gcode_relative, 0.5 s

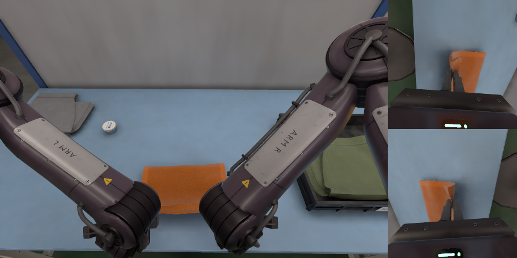R 317 -76 86, 45 2 -89, -89 -5 -45, 5. L 308 132 86, 45 2 -89, 89 4 45, 5. Base. Head 0 49. Camera 133 0 649, 66 0 -75, 0 -100 0

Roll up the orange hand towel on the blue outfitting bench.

T1 G91 G1 X-7.1 Y-0.1 Z-16.2 A0.1 B-0.7 C0.1 S6.0
T2 G91 G1 X-6.6 Y0.1 Z-15.6 A-0.3 B-0.8 C-0.1 S6.0
